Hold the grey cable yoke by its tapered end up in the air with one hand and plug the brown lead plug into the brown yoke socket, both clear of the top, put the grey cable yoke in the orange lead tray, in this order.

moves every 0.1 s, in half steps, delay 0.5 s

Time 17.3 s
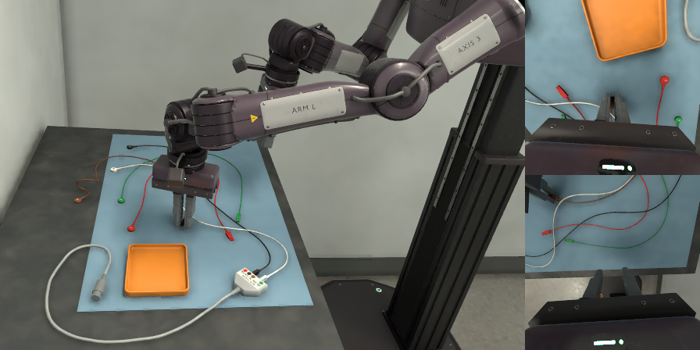C530 R514611485488599498477499597035e576582553 L479639441500600500401500517008e560558438

R489488477494482529500 L513474489500510504500
R489488477494482529500 L513474494500512504500
R488490475493480528500 L514476497500512504500
R487494473493480528500 L514474497500510504500
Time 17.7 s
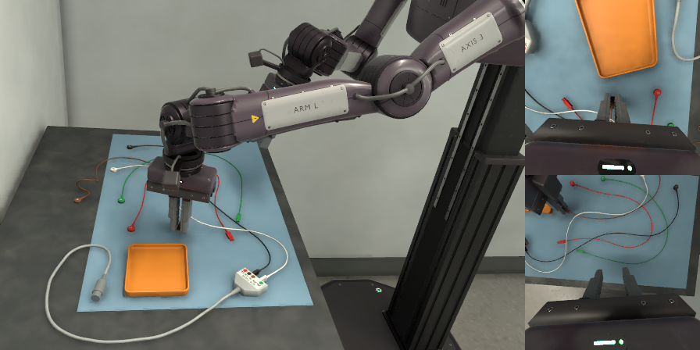C530 R511609480465593493466494594035e571581560 L478636434499600500402499518008e559556435

R488498470493478526500 L514476497500510504500
R489500468493476521500 L513476498500510504500
R489504463492474520500 L513474498501510506500
R491508462491470518500 L514474497501512506500
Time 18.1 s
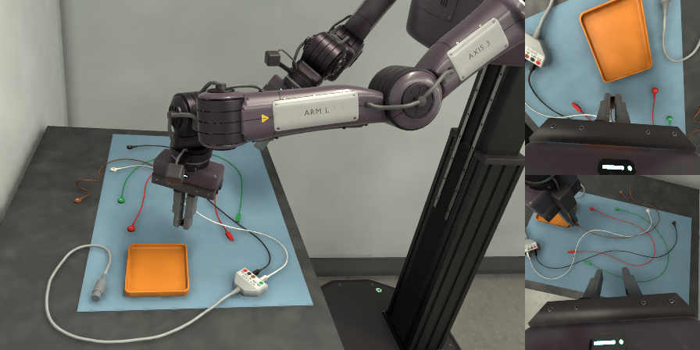C530 R508607474446583484455489589035e563577568 L480630431495600500404495526008e563559432

R491512462489468514500 L514476497500512504500
R491518460488468512500 L511474499500510504500
R490520456489468510500 L506470504501512506500e504518531
R488520452490468507500 L512474501501512506500e510532562
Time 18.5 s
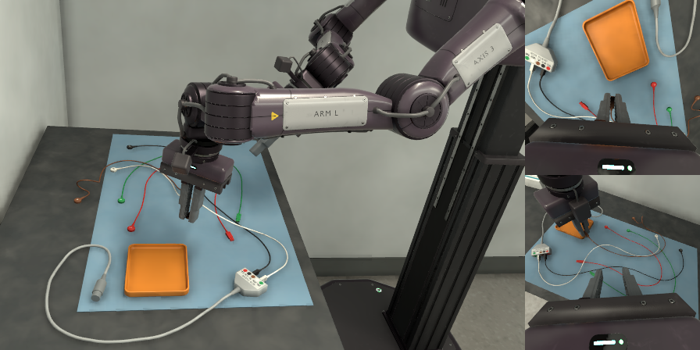C530 R505607466436571469443484581035e555572572 L482625430491600501406491534008e566562431

R481516443492472506500 L519478498499510503500e507526561
R474510433493476504500 L518478496499508503500e502514546
R470504434495484503500 L513480498499508503500e501506533
R474498446 L510484497499508503500e500504522
